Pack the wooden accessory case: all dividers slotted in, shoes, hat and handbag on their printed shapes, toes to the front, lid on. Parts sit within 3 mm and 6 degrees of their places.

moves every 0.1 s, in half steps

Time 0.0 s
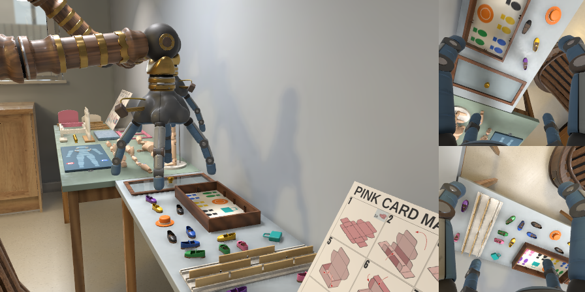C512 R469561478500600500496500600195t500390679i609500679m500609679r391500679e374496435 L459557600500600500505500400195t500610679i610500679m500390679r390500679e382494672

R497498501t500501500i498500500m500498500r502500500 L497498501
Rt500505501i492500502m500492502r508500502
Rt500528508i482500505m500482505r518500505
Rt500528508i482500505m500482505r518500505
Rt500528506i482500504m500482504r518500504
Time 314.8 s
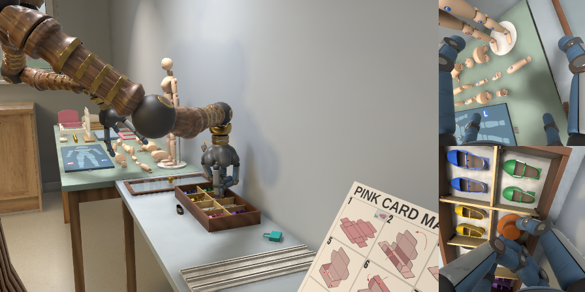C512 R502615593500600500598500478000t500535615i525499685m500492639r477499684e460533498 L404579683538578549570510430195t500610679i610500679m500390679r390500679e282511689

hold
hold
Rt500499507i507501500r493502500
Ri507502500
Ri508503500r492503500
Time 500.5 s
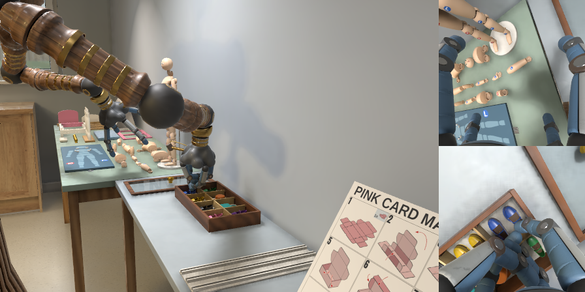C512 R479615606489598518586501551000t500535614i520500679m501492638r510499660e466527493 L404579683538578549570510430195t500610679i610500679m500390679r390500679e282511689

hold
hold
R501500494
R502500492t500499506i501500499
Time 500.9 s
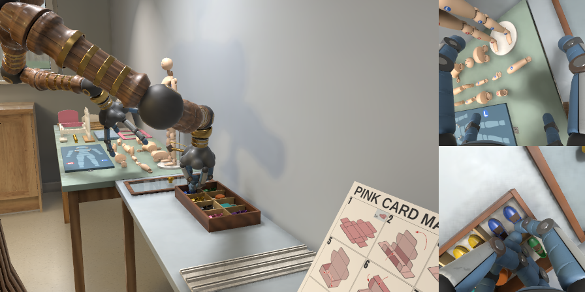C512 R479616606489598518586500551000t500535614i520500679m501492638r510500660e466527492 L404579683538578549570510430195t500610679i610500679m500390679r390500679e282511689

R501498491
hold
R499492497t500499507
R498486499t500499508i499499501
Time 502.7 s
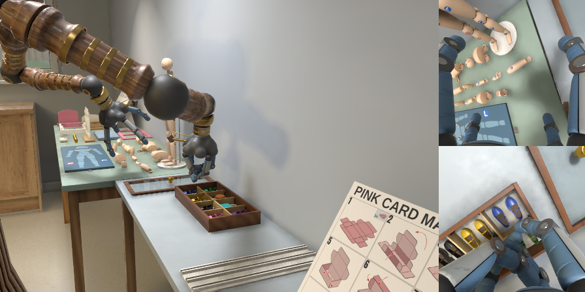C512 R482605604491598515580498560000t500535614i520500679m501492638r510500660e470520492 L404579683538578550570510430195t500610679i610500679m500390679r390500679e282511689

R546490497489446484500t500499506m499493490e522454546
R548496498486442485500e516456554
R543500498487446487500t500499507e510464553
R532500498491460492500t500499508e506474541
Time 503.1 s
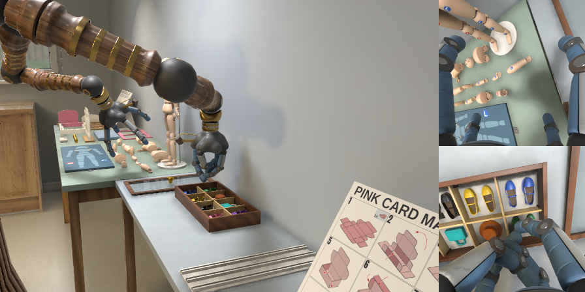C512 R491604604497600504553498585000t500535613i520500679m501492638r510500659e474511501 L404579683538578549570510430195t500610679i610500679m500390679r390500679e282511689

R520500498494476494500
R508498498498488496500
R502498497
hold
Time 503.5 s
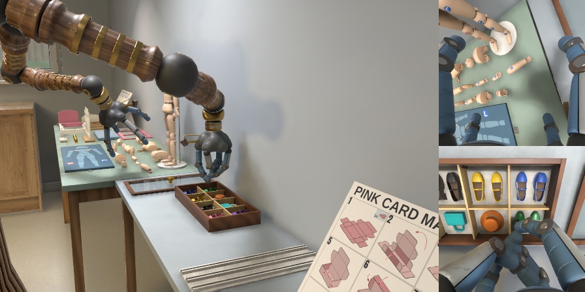C512 R496605604500600500538500593000t500535614i520500679m501492638r510500659e474509504 L404579683538578550570510430195t500610679i610500679m500390679r390500679e282511689

Rt500499507
R496498500500500500500t500486533m499502515r487500511
R490498505500494500500t500445561i506500499m499534541r465500519
R483498513500484500500t500441560i511500499m500539539r463500516
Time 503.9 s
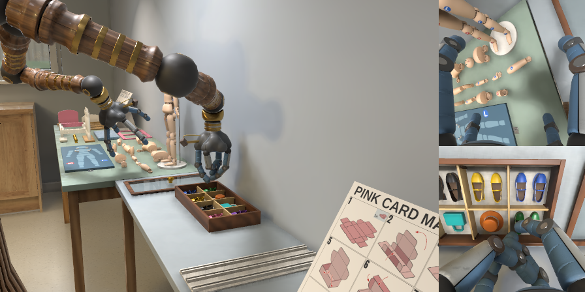C512 R495605604500600500536500593000t500529625i520500679m501499656r493501672e474509505 L404579683538578549570510430195t500610679i610500679m500390679r390500679e282511689

R470498526500470500500t500446551r476499507
R457496540500456500500t500473515r488500502
R443496552500444500500t500490505e490488555
R436496560500436500500e488486563
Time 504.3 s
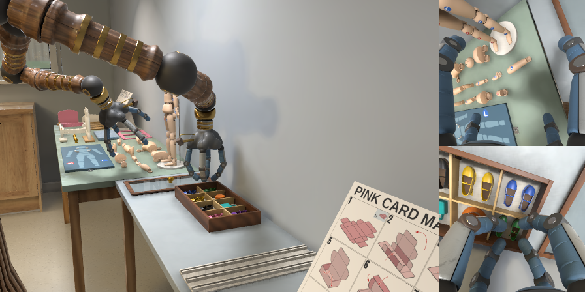C512 R486604613500600500505500600038t500473677i530500678m500530679r470500679e473507513 L404579683538578550571510430195t500610679i610500679m500390679r390500679e282511689

R431498564501432498500e484488565
R431496564501430498500t500497501e479490569
R431494564500430500500t500498501e476490572
R431496564502430501500e473492572
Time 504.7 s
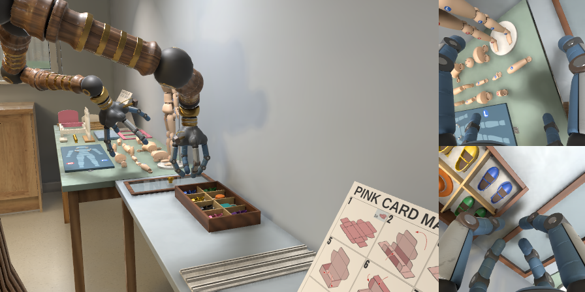C512 R471604628500600500453501588041t500470679i531500678m500531679r469500679e469504528 L404579683538578550571510430195t500610679i610500679m500390679r390500679e282511689

R431498564502432501500e468492572
R432496562500434500500
R441496555500440500500
R453496544503450499500
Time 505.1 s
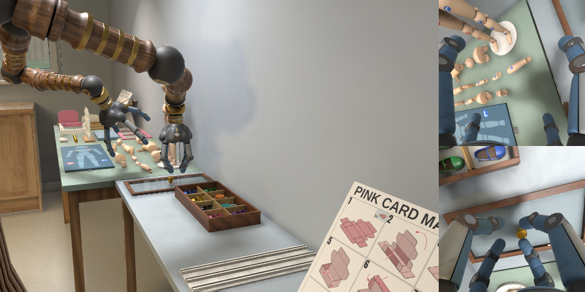C512 R457604642500600499416500554042t500469679i531500678m500531679r469500679e461503543 L404579683538578550571510430195t500610679i610500679m500390679r390500679e282511689

R466496529503466499500
R479498515500480500500
R490498505500490500500
R496498500
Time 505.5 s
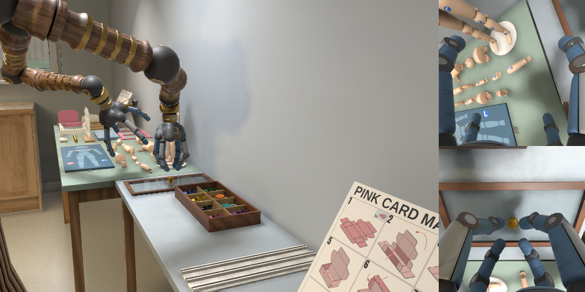C512 R452604647500600499408500538042t500469679i531500678m500531679r469500679e458503548 L404579683538578549570510430195t500610679i610500679m500390679r390500679e282511689

hold
hold
R497508498
R497522498e489510507
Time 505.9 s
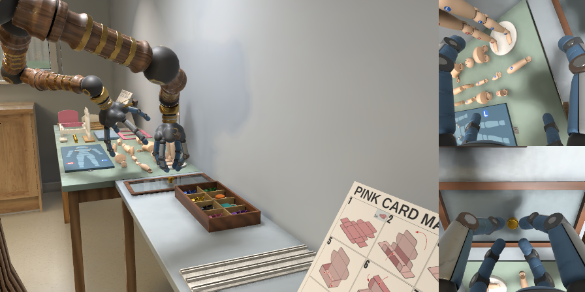C512 R452605647500600500407500538042t500469679i531500678m500531679r469500679e458503548 L404579683538578549570510430195t500610679i610500679m500390679r390500679e282511689

R497534498e485514510
R497538498e482518510
R495536497e482518510
R497528498
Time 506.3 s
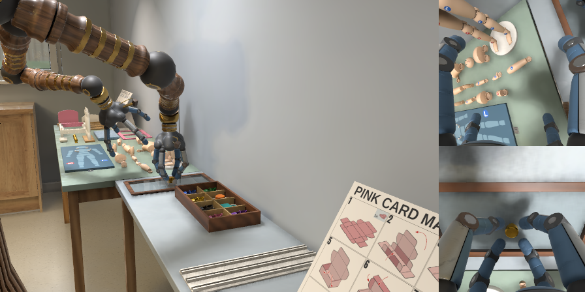C512 R451613647500600500407500538042t500469679i531500678m500531679r469500679e455507549 L404579683538578549570510430195t500610679i610500679m500390679r390500679e282511689

R498518499
R499512497
hold
hold
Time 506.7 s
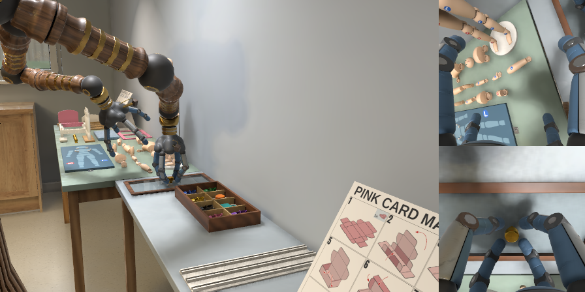C512 R451616647500600500407500538042t500469679i531500678m500531679r469500679e454508550 L404579683538578549570510430195t500610679i610500679m500390679r390500679e282511689

R499498497
hold
Rt500503500i498500500m500496500r503500500
Rt500506500i496500500m500494500r505500500
hold
Rt500506500i496500501m500494500r505500500
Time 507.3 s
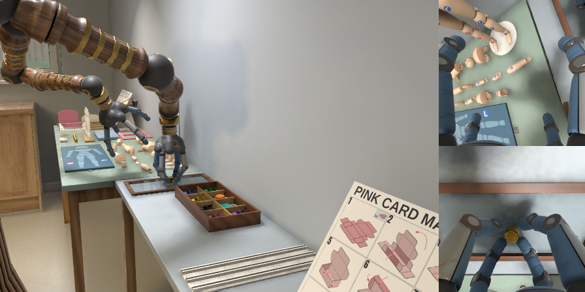C512 R451616647500600500407500538032t500474679i528500679m500526679r473500679e454508550 L404579683538578549570510430195t500610679i610500679m500390679r390500679e282511689

Rt500506500i496500501m500494500r505500500
Rt500506500i495500500m500494500r505500500
Rt500506500i494500500m500493500r505500500
Rt500501499i494500499m500498499r505500500
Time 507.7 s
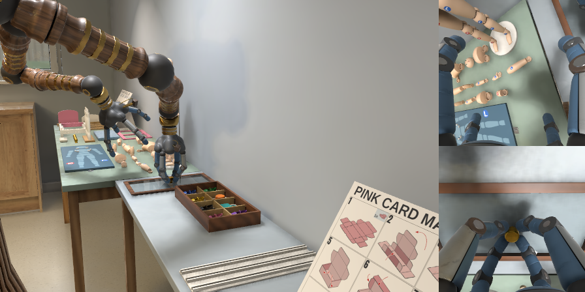C512 R451616647500600500407500538022t500480680i523500679m500521680r478500679e454508550 L404579683538578549570510430195t500610679i610500679m500390679r390500679e282511689

Rt500500499i494500500r506500500
Rt500508496i492500496m500488494r508500496
Rt500520490i477500486m500472485r523500486
Rt500529483i463500473m500460473r536500473
Rt500531480i460500469m500456468r540500469
hold
Rt500530480
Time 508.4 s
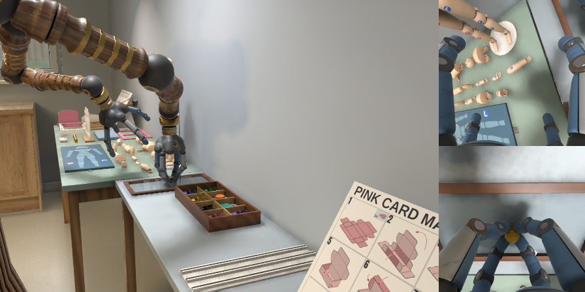C512 R451616647500600500407500538018t500482679i519500679m500519680r481500679e454508550 L404579683538578549570510430195t500610679i610500679m500390679r390500679e282511689

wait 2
R498494499
R498492499
R499484497
R498474496
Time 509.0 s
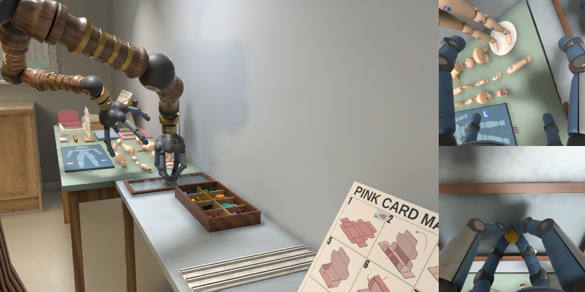C512 R451615648500600500407500538018t500482679i519500679m501519680r481500679e454508549 L404579683538578549570510430195t500610679i610500679m500390679r390500679e282511689

R498462496
R496452495
R487452490
R476458481e517482487
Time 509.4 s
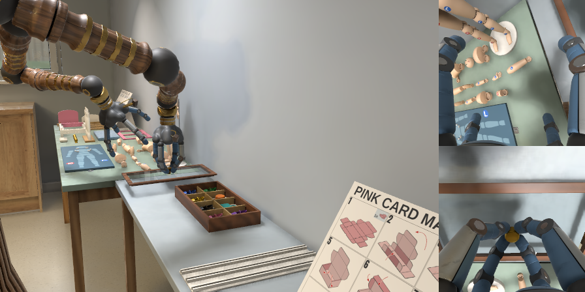C512 R449606646500600500407500538018t500482679i519500679m501519680r481500679e458504547 L404579683538578549570510430195t500610679i610500679m500390679r390500679e282511689

R471468471500504500500e520484482
R473476463502512501500e522492476
R488486451501522503500e524502461
R507492439498530503500e525506450
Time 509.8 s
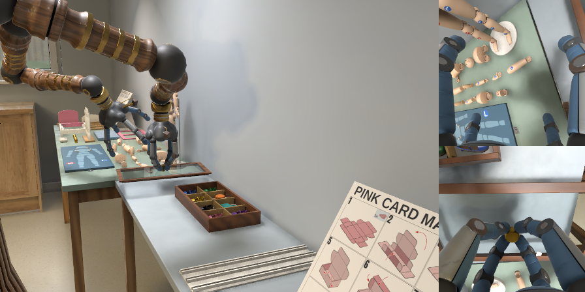C512 R445602639500600501411500546018t500482679i519500679m501519680r481500679e464502539 L404579683538578549570510430195t500610679i610500679m500390679r390500679e282511689

R527494432498538503500e528508442
R540492430499546502500e529508436
R545492429499548502500e527508432
R546494427498548503500e523508430
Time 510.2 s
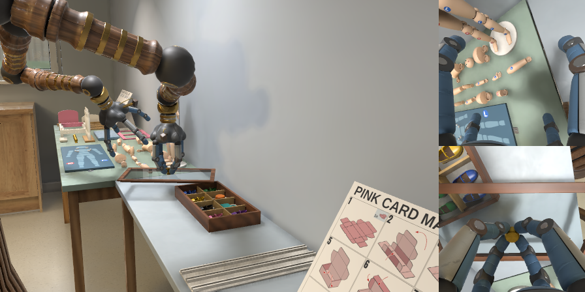C512 R454601622499600501435499576018t500482679i519500679m501519680r481500679e471504524 L404579683538578549570510430195t500610679i610500679m500390679r390500679e282511689

R546494427498548503500e521508431
R546494427497550501500e516510430
R546494427497550501500e513510431
R545494429498548503500e511508432
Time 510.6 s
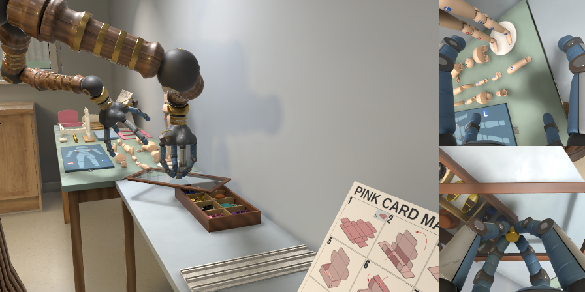C512 R465600606497600500468499595018t500482679i519500679m501519680r481500679e475506507 L404579683538578549570510430195t500610679i610500679m500390679r390500679e282511689

R546494427498548503500e508508432
R546494427497548501500e505508433
R546494427497548501500m499458469r540499469e503508437
R545494429496548502500e500506437
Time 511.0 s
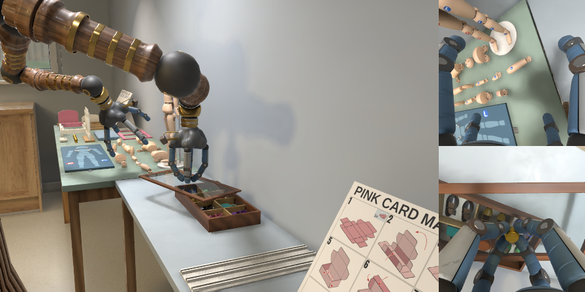C512 R474599593496600500500500600018t500482679i519500679m500519680r481500679e476508490 L404579683538578549570510430195t500610679i610500679m500390679r390500679e282511689

R547494433496546502500e497506442
R548494440497542501500e497504451
R548494454497534501500e499500467
R549496469497524501500e499498486
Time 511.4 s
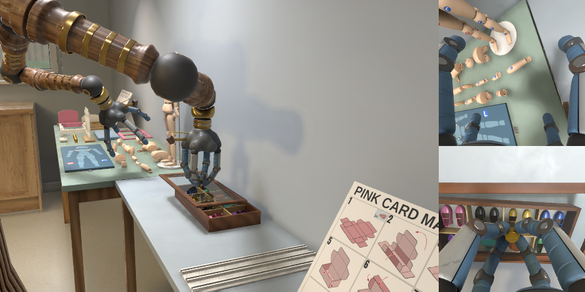C512 R484599580495600500532502595018t500482679i519500679m500519680r481500679e475509478 L404579683538578549570510430195t500610679i610500679m500390679r390500679e282511689

R549498488498514499500e502496504
R544502501e504494516
R534506506
R523506504
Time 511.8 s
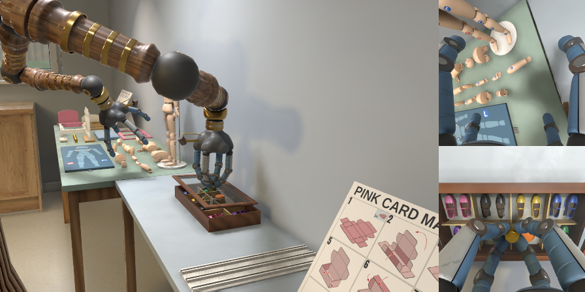C512 R495600579494600499538503593018t500482679i519500679m500519680r481500679e476508480 L404579683538578549570510430195t500610679i610500679m500390679r390500679e282511689

R511506502
R503504499
R499502497
hold
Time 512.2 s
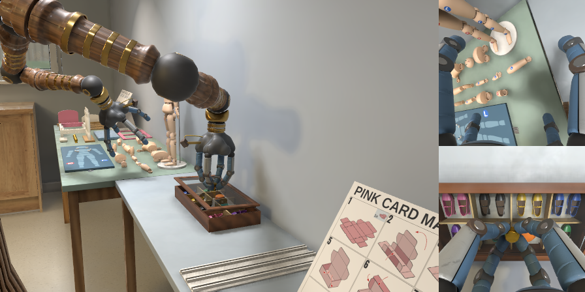C512 R496602580495600499538503593018t500482679i519500679m500519680r481500679e475509481 L404579683538578549570510430195t500610679i610500679m500390679r390500679e282511689

hold
hold
R498500496
R498504496503502499500
R498504496
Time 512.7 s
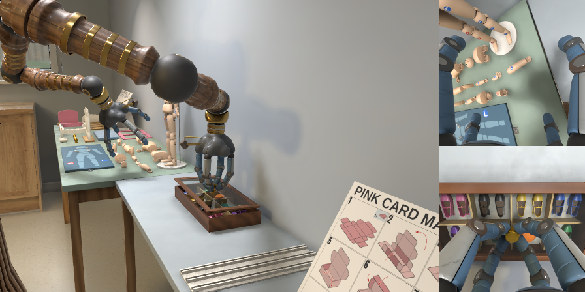C512 R496603580495600500538502592018t500482679i519500679m500519680r481500679e475510480 L404579683538578549570510430195t500610679i610500679m500390679r390500679e282511689

R499504497
R499504497
R499504497
Rt500529481r540499468
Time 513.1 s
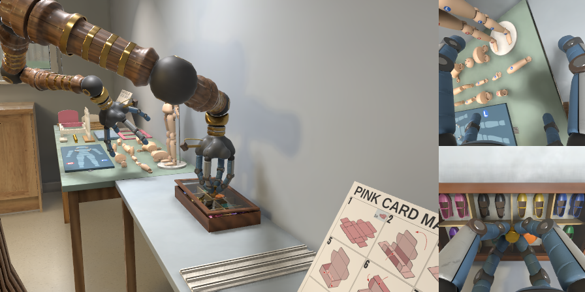C512 R496604579495600500538502592018t500482679i519500679m500519680r481500679e475511480 L404579683538578549570510430195t500610679i610500679m500390679r390500679e282511689

R499498495
R499500495498500499500
R499502497
R502500501498500499500
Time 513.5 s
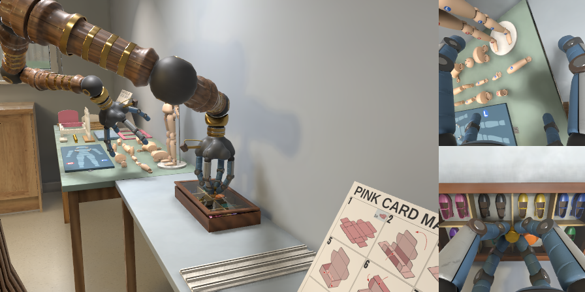C512 R496605579495600499538503592018t500482679i519500679m500519680r481500678e475511481 L404579683538578549570510430195t500610679i610500679m500390679r390500679e282511689

R503498502
hold
R502498497501500498500
R499500497502500497500
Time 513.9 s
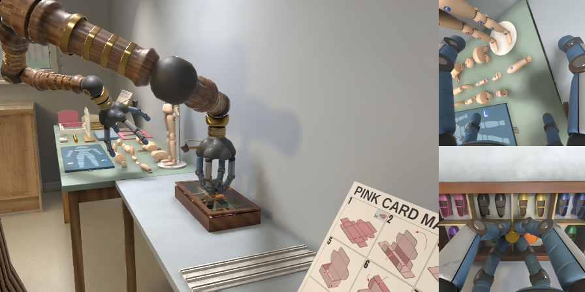C512 R497605580496600499538503592018t500482679i519500679m500519680r481500678e475511482 L404579683538578549570510430195t500610679i610500679m500390679r390500679e282511689

R495502497503500495500
R495502497503500495500
R495502497503500495500
R496502495
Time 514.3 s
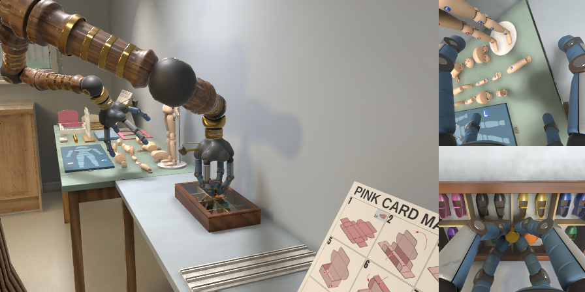C512 R496607579500600501538499592018t500482679i519500679m500519680r481500678e474512480 L404579683538578549570510430195t500610679i610500679m500390679r390500679e282511689

R498500496
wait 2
R499498497t500522486i469499478m500467478r532499477
Rt500508496i488500494m500488494r512500494
Rt500499500i501500500m500501500r499500500
Rt500499500i501500500m500501500r499500500
Rt500498499i501500499m500501499r499500499
Rt500498499i501500499m500501499r499500499
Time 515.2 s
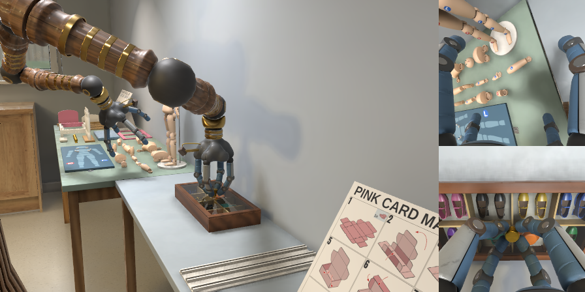C512 R496607579500600501538499592023t500479679i522500679m501522680r479500679e474512479 L404579683538578549570510430195t500610679i610500679m500390679r390500679e282511689

Rt500495499i505500499m500506499r495500499
Rt500490500i512500500m500512499r488500500
Rt500486500i516500500m500515499r484500500
Rt500486500i514500500m500514500r486500500
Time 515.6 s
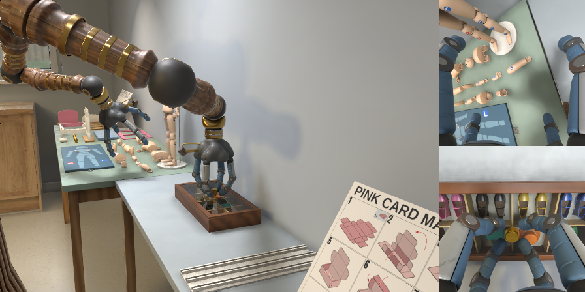C512 R496607579500600501538499592043t500469679i532500678m500532678r469500678e474512479 L404579683538578549570510430195t500610679i610500679m500390679r390500679e282511689

Rm500508500
Ri504500501r496500501
hold
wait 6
R497492498
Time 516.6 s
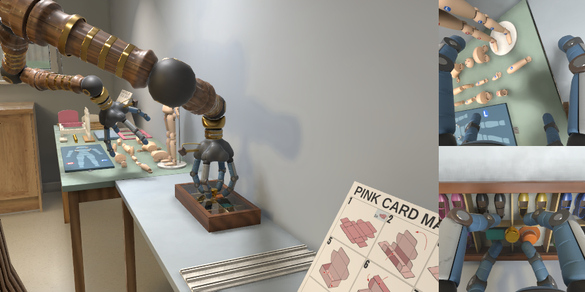C512 R496607579500600501538499592060t500460679i540500679m500539678r460500679e474512479 L404579683538578549570510430195t500610679i610500679m500390679r390500679e282511689

R495484497
R491468495e508482498
R488454493e511474493
R487444490
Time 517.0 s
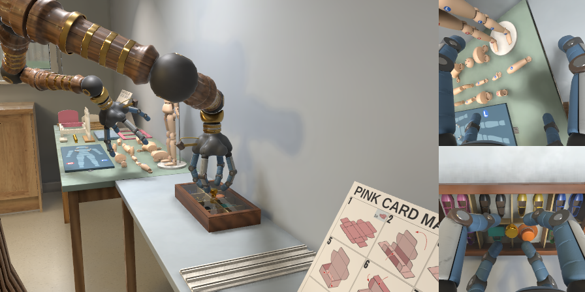C512 R495601579500600501538499592060t500460679i540500679m500539678r460500679e475508477 L404579683538578549570510430195t500610679i610500679m500390679r390500679e282511689

R485438491
R484434492
R485436493
R486440492e510468495
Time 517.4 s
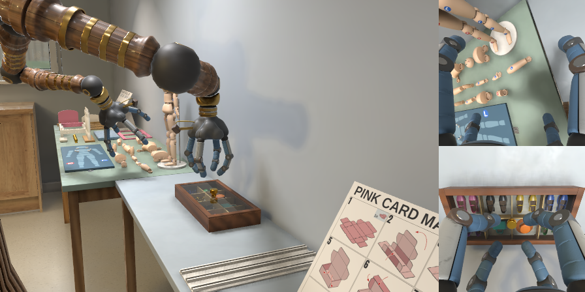C512 R492588577501600501538498592060t500460679i540500679m500539678r460500679e477503474 L404579683538578549570510430195t500610679i610500679m500390679r390500679e282511689

R486444492
R488456493
R491474495
R497486498
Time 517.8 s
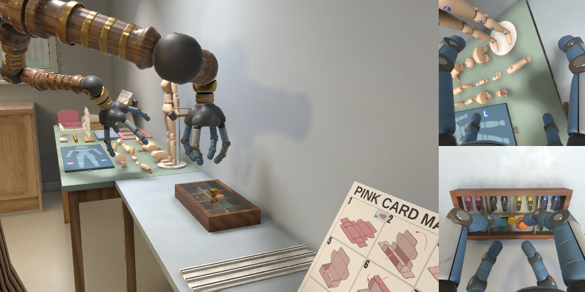C512 R489577576500600501538499592060t500460679i540500679m500539678r460500679e478498472 L404579683538578549570510430195t500610679i610500679m500390679r390500679e282511689

hold
hold
hold
hold
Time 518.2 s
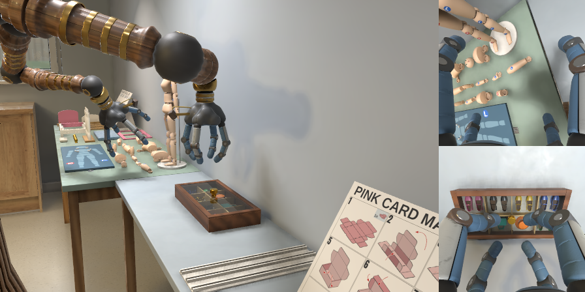C512 R489577577500600501538499592060t500460679i540500679m500539678r460500679e478498472 L404579683538578549570510430195t500610679i610500679m500390679r390500679e282511689

hold
hold
hold
hold
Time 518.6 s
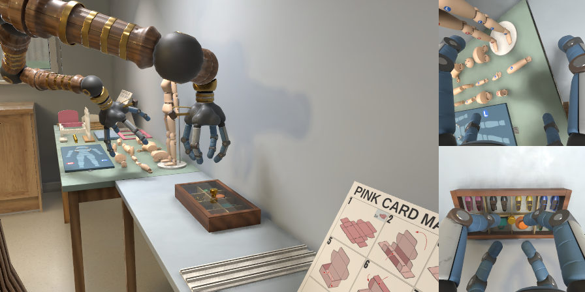C512 R489577576500600501538499592060t500460679i540500679m500539678r460500679e478498472 L404579683538578549570510430195t500610679i610500679m500390679r390500679e282511689

hold
hold
hold
hold
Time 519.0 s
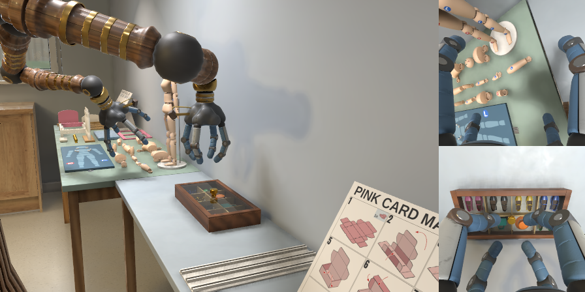C512 R489577577500600501538499592060t500460679i540500679m500539678r460500679e478498472 L404579683538578549570510430195t500610679i610500679m500390679r390500679e282511689

done
